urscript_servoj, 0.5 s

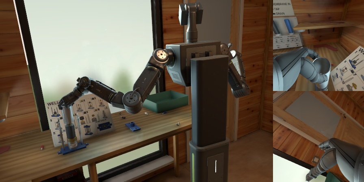R joints -12 25 58 131 77 -56 77, 400 -431 472, 75 65 12, 66 -74 -16, 81, tips 13 -10 103, 18 89 104, 3 90 105, -11 90 102, -24 88 86. L joints -36 39 68 102 27 -68 84, 234 744 286, 58 20 -79, 32 -95 0, 53, tips 12 -7 105, 20 -73 106, 5 -73 105, -9 -36 47, -18 -35 42. Torso joints 903. Base. Camera -1014 732 656, 91 -31 -26, -34 -94 -8
servoj([-0.2164, 0.4306, 1.0101, 2.2905, 1.3508, -0.9821, 1.3419]) # right
rq_move(0) # right
set_thumb([0.013, -0.010, 0.103]) # right
set_index([0.018, 0.089, 0.104]) # right
set_middle([0.003, 0.090, 0.105]) # right
set_ring([-0.011, 0.090, 0.102]) # right
set_little([-0.024, 0.088, 0.086]) # right
servoj([-0.6358, 0.6844, 1.1797, 1.7820, 0.4658, -1.1859, 1.4739]) # left
rq_move(87) # left
set_thumb([0.012, -0.007, 0.105]) # left
set_index([0.020, -0.073, 0.106]) # left
set_middle([0.005, -0.073, 0.105]) # left
set_ring([-0.009, -0.036, 0.047]) # left
set_little([-0.018, -0.035, 0.042]) # left
set_torso([0.903])
set_base([0.000, 0.000, 0.0000])

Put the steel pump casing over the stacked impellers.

servoj([-0.2166, 0.4299, 1.0110, 2.2893, 1.3524, -0.9820, 1.3399]) # right
servoj([-0.6108, 0.6615, 1.1218, 1.7401, 0.4332, -1.1192, 1.4884]) # left
rq_move(134) # left
set_thumb([0.014, -0.026, 0.102]) # left
set_index([0.019, -0.065, 0.105]) # left
set_middle([0.005, -0.062, 0.104]) # left
set_ring([-0.009, -0.036, 0.046]) # left
set_base([0.000, 0.000, -0.0001])
